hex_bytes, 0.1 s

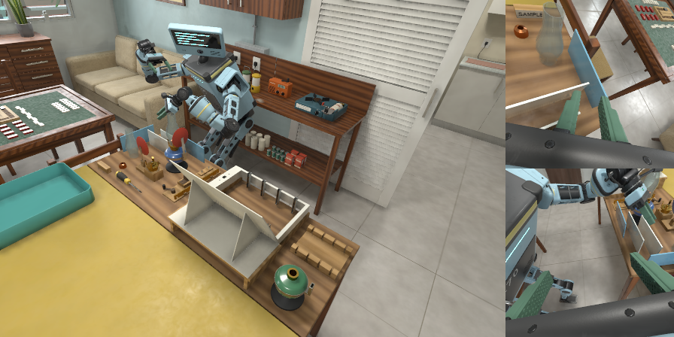R -535 597 1819, 64 54 -54, -60 -9 -80, 110. L -486 746 1473, -74 67 -6, -28 -23 93, 26. Base. Camera 942, 4 59 80, 100 -7 0

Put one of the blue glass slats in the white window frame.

80080080080080080000087582689E8C47D7791C2A800800800
